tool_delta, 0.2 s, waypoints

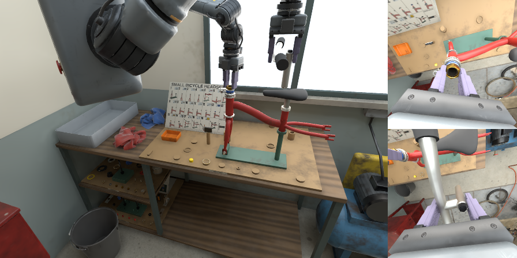R 273 159 695, 0 100 0, 95 0 -33, 61. L 143 308 898, 0 100 0, 73 0 -69, 31. Base. Camera 698, -3 50 86, 100 6 0

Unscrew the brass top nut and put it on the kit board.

R501501498500500500490 L502499499500500449469 B500500500
